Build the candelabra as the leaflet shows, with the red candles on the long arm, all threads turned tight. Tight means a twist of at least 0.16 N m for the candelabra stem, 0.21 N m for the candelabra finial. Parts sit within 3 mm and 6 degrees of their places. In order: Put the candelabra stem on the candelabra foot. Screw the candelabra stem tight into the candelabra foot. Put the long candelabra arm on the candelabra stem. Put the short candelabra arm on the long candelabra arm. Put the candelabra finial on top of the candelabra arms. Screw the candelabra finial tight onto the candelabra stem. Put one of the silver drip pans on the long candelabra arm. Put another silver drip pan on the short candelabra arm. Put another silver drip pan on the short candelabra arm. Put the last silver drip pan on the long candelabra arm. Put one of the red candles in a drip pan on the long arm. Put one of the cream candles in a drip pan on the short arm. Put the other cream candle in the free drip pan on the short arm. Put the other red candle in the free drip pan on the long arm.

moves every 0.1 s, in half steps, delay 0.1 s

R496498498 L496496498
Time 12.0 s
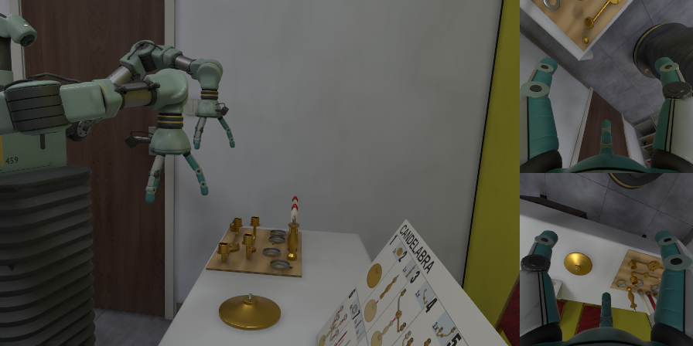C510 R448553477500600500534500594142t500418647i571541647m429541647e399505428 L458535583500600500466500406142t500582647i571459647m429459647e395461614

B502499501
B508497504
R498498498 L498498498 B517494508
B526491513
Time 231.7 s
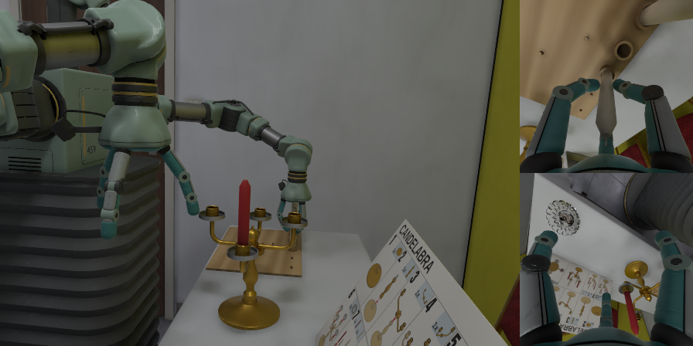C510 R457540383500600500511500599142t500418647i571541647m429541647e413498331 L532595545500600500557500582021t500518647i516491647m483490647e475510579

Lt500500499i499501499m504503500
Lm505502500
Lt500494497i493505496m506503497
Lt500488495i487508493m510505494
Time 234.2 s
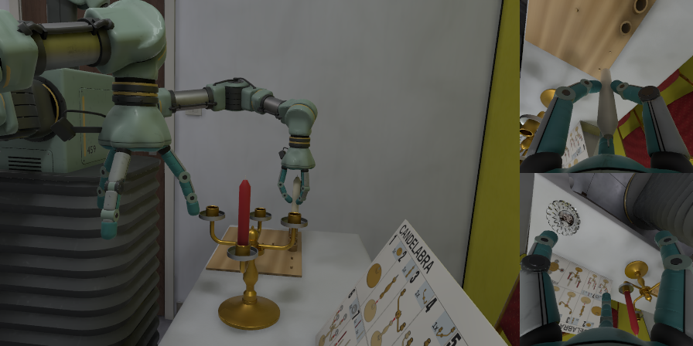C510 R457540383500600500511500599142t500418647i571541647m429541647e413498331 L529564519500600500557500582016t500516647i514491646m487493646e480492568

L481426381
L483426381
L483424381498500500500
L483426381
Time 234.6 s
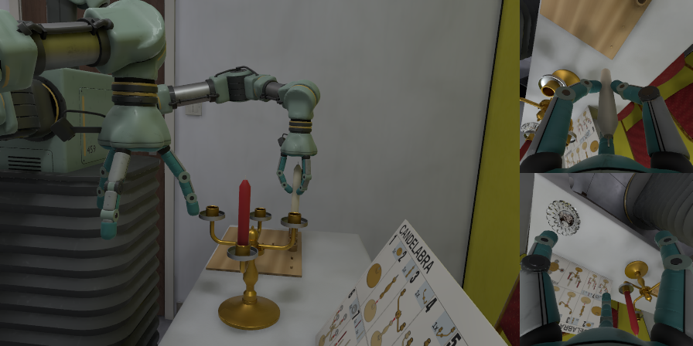C510 R457540383500600500511500599142t500418647i571541647m429541647e413498331 L527553499500600499557500582016t500516647i514491646m487493646e484485555

L483426383
L483426383498500500500
L481426383
L483424381
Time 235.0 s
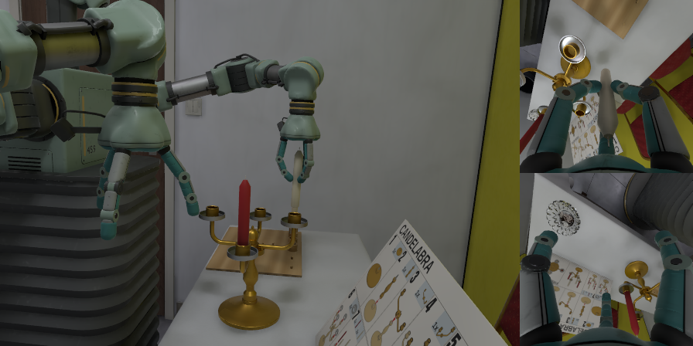C510 R457540383500600500511500599142t500418647i571541647m429541647e413498331 L525541479500600499557501582016t500516647i514491646m487493646e486478539

L481428383
L483432391498500500500
L484446401
L487478420
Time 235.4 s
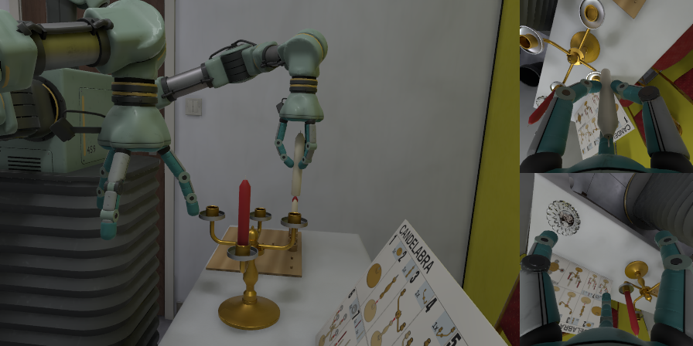C510 R457540383500600500511500599142t500418647i571541647m429541647e413498331 L522528457499600498557502582016t500516647i514491646m487493646e484471516

L490514442
L493540468
L495544486
L498532498
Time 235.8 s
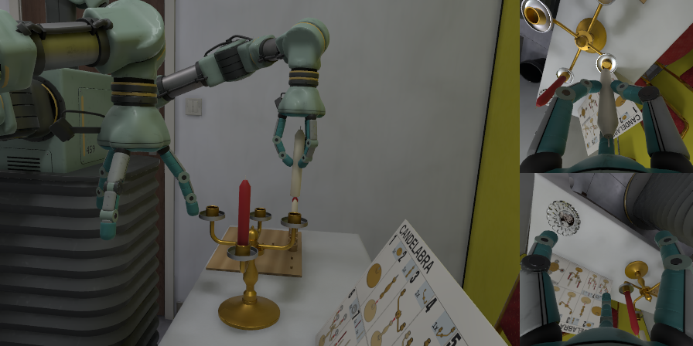C510 R457540383500600500511500599142t500418647i571541647m429541647e413498331 L521529447499600498557502582016t500516647i514491646m487493646e483473509

L498518502
hold
L496502504
hold
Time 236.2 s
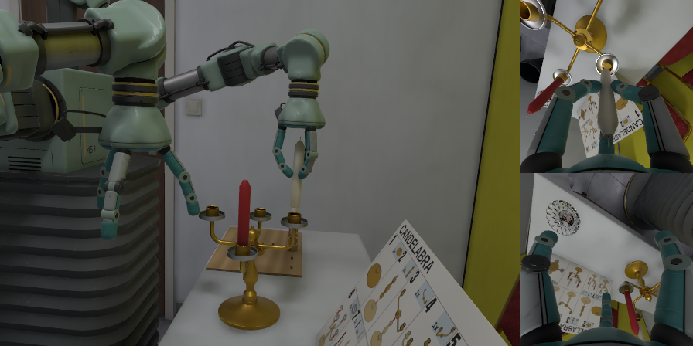C510 R457540383500600500511500599142t500418647i571541647m429541647e413498331 L521534447499600498557502582016t500516647i514491646m487493646e484476509

Lt501489495i489509494
hold
L498498502
hold
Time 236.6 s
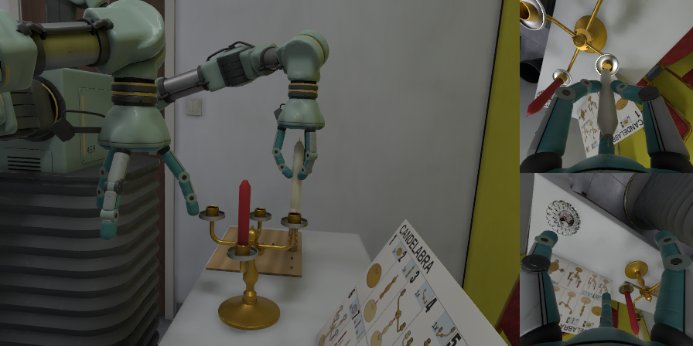C510 R457540383500600500511500599142t500418647i571541647m429541647e413498331 L521534447499600498557502582016t500516647i514491647m487493646e484476509

hold
hold
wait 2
L496498504
L496498506
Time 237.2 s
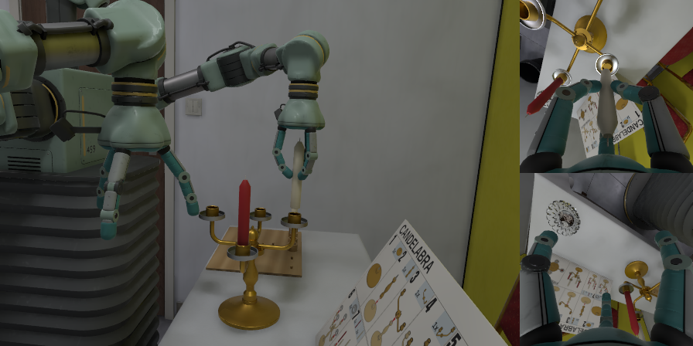C510 R457540383500600500511500599142t500418647i571541647m429541647e413498331 L521534447499600498557502582016t500516647i514491647m487493646e484476509

hold
hold
Lt501489495m509507495
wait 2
L496506504504500498500
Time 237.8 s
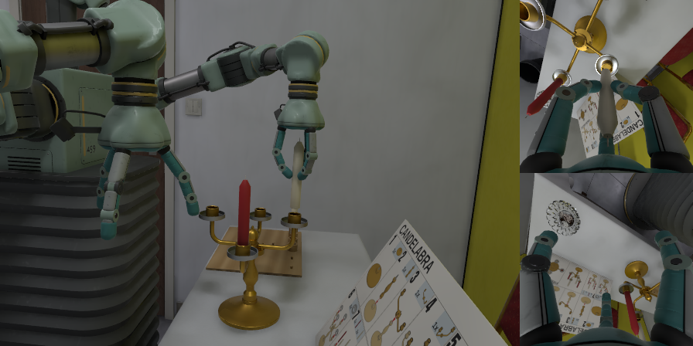C510 R457540383500600500511500599142t500418647i571541647m429541647e413498331 L521534447499600498557502582016t500516647i514491647m487493646e484476509

L494516504508500496500
L494522502
L496522502504500496500
L498514502
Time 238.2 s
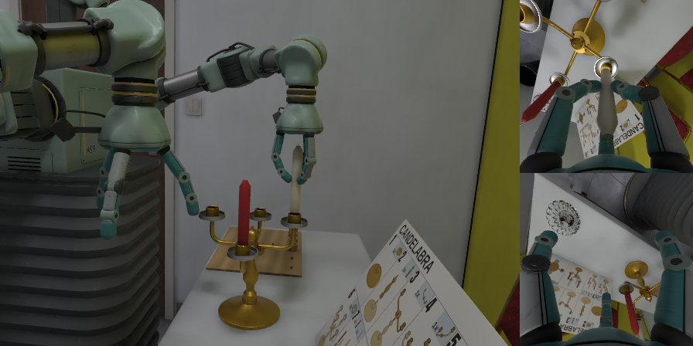C510 R457540383500600500511500599142t500418647i571541647m429541647e413498331 L520537447501600501557499582016t500516647i514491647m487493646e484476508

L498508504
hold
hold
hold
